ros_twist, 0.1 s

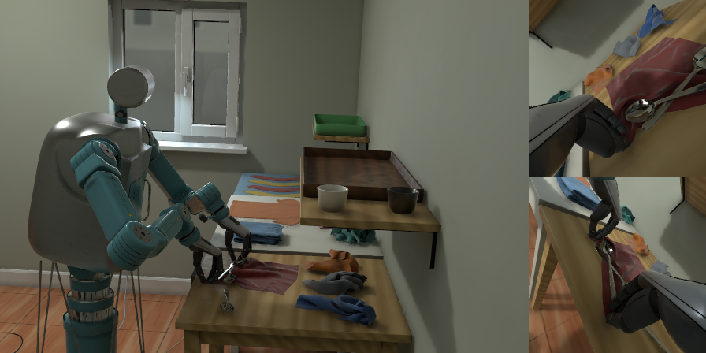R 386 -119 15, -2 -1 -100, 91 41 -2, 5, tips 15 37 124, 21 57 125, 4 57 125. L 458 87 15, -1 0 -100, -100 1 1, 5, tips 15 -36 124, 21 -56 125, 4 -56 125. Base. Camera 613 -1930 710, -4 98 -21, 100 4 4

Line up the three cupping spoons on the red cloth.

right_twist: {linear: {x: 0.000, y: 0.000, z: 0.000}, angular: {x: 0.00, y: 0.00, z: 0.00}}
right_gripper: {position: 0.006}
right_thumb: {thumb_x: 0.000, thumb_y: 0.000, thumb_z: 0.000}
right_index: {index_x: 0.000, index_y: 0.000, index_z: 0.000}
right_middle: {middle_x: 0.000, middle_y: 0.000, middle_z: 0.000}
left_twist: {linear: {x: 0.000, y: 0.000, z: 0.000}, angular: {x: 0.00, y: 0.00, z: 0.00}}
left_gripper: {position: 0.005}
left_thumb: {thumb_x: 0.000, thumb_y: 0.000, thumb_z: 0.000}
left_index: {index_x: 0.000, index_y: 0.000, index_z: 0.000}
left_middle: {middle_x: 0.000, middle_y: 0.000, middle_z: 0.000}
cmd_vel: {linear: {x: 0.000, y: 0.000}, angular: {z: 0.00}}
